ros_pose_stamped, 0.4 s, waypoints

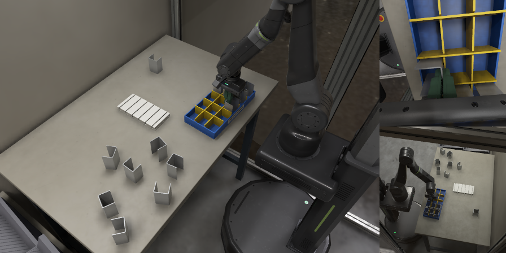R 377 -12 66, 0 0 -100, 100 -7 0, 2. Base. Camera -22 839 960, 38 -54 -75, -82 -57 0
pose: {position: {x: 0.3771, y: -0.0116, z: 0.0665}, orientation: {x: -0.731, y: -0.683, z: 0.001, w: 0.002}}
gripper: {position: 0.0016}
base: {forward: 0.0000, left: 0.0000, turn_left: 0.000}

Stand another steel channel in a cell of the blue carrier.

pose: {position: {x: 0.3770, y: -0.0106, z: 0.0661}, orientation: {x: -0.730, y: -0.683, z: 0.002, w: 0.000}}
gripper: {position: 0.0236}
base: {forward: -0.0002, left: -0.0001, turn_left: 0.000}
